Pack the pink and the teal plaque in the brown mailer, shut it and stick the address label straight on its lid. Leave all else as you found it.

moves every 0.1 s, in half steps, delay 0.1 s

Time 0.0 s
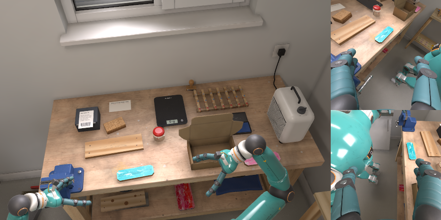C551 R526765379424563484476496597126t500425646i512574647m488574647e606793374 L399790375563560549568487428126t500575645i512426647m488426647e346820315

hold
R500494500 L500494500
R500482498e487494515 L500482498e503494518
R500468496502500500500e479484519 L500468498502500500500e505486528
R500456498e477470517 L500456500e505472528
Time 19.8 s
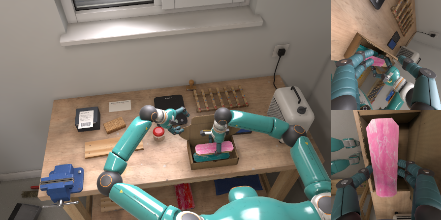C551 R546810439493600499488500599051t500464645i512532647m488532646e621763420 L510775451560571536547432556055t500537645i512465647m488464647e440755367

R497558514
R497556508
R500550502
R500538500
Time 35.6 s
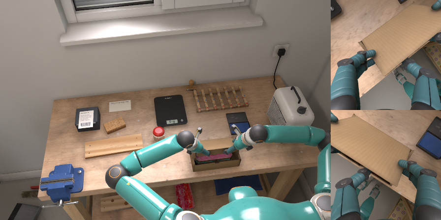C551 R565806434475590535573494568061t500461646i512535646m488544647e655764415 L528806430523590537582502443054t500540646i512470645m488468646e446759376

R501530488501494482500i500504501 L501536484502504522500t500495499i500493502m500502500
R503524492492490481500m500499500 L497532488494508520500t500496499i500492502m500501500
R502514496479488484500t500500501 L495522492481512514500i500490502m500499500
R504508500469488487500t500501500 L490516497469514509500i500490502m500498500
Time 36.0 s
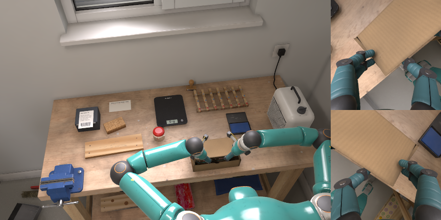C551 R566810431484596525567492574065t500459646i512537646m488544647e650763417 L528810427514594530576509435057t500541646i512465646m488468646e450760381

R502504502465492487500t500502500i500501500m500499500 L490510501461510507500i500490501m500496500
R500502504463496487500t500506499i500497500m500496500 L494508503459506507500t500496499i500493501m500494501
R498500506463498487500t500499500i500501500 L500504504459504509500
R498502506463498487500 L500504504459502509500t500499499m500496500
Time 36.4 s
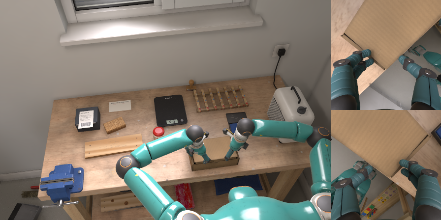C551 R566811431494600497564506577060t500462645i512537646m488541647e644763418 L527812427508600501572495431059t500537645i512458647m488462647e457759387

R500502504471498490500 L500506504467502505500t500503501i500497500
R500500502486498495500 L500506502482500503500t500504501i500498500
L498504500494500501500
Li500499500
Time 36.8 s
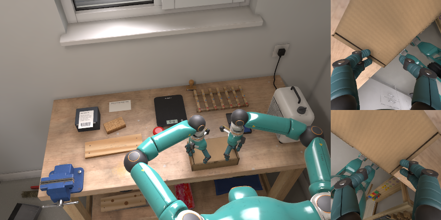C551 R566811432497599487563512577063t500459645i512539646m488540647e639763419 L527812427506599491572489432064t500540646i512458647m488461646e461759391

hold
L500500500500500500500i500500501
Li500501500
R500500500
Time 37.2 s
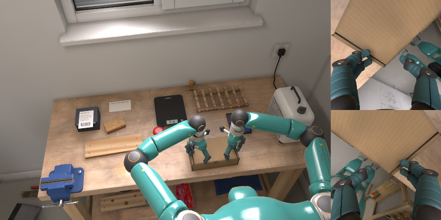C551 R566811432497599488563511576063t500459645i512539646m488540647e639763419 L527812427506599491572489432063t500540646i512459647m488461646e461759391

Li500502500
hold
R500502500496500500500 L500502502496500500500
R498502502486498495500 L500502502484502501500i500501500
R498504504475496492500 L500504504474504504500
R498506506469494489500e459492505 L500508506469504506500i500501500
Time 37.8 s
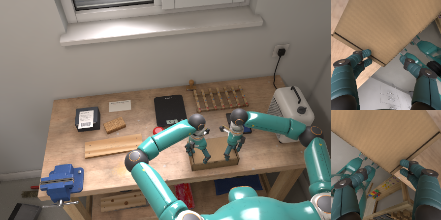C551 R566811432500598481563515576063t500459645i512539646m488540647e635763420 L527811427505598483572485432063t500540646i512459647m488461646e465759393

R500506506473496490500 L500510504471504506500
R500504502486498495500e480492502 L502510500482504503500
R500502500 L500506496
R504488498i500502501e506478502 L499494494e498484500
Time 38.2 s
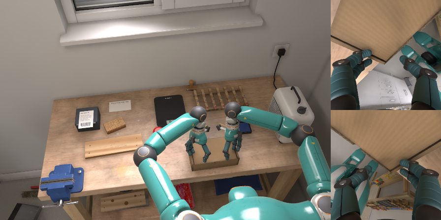C551 R566811432505594466562524575063t500459645i512539646m488540647e630761420 L527811428501595469571477433062t500540646i512461645m488461646e470759396

R508472497e510464501 L495476494i500500502e494466498
R508452497i500501501e510458499 L493456493e492460495
R508448495i500499500e508454499 L493448493e495456494
R508456497498500500500i500499500e508456497 L492456495i500500499e495458494
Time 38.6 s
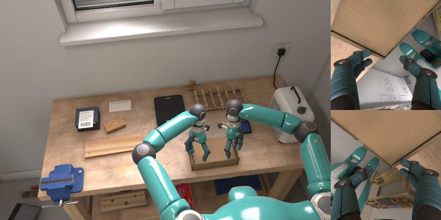C551 R567804432505594466562524575064t500459645i512541647m488540647e632752420 L526805427501595468570476433063t500540646i512461647m488461646e469751395

R506468499 L494466498i500500499e498470496
R504484500 L496484500
hold
hold
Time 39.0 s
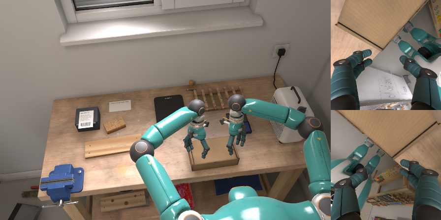C551 R569798431505594465562524575063t500459645i512540647m488540647e633748420 L525799426501595468570476433062t500540646i512461646m488461646e468747395

hold
B500501500
B502505500
L500500500 B504512501
B507520502
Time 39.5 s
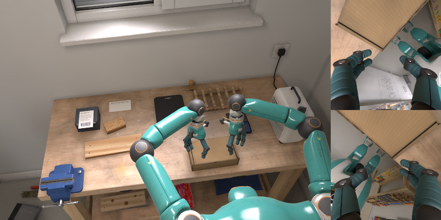C551 R568798431505594466562524575063t500459645i512540647m488540647e631748420 L524799427501595468570476433062t500540646i512461646m488461646e466747395

B509526502
B510530502
B511532502
B511532503
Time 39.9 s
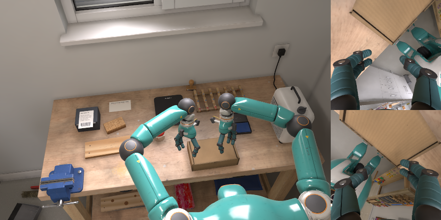C551 R554798434505594465561524575063t500459645i512540647m488540647e617748423 L510799429502595467571476434062t500540646i512461646m488461646e452747397

B510529502
B508524502
B506518501
B504511501
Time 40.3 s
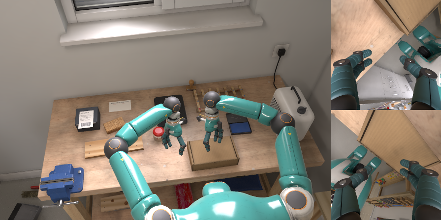C551 R540798437506594465561524576063t500459645i512540647m488540647e605748426 L496799431502595467571476434062t500540646i512461646m488461646e440747399

hold
hold
hold
hold
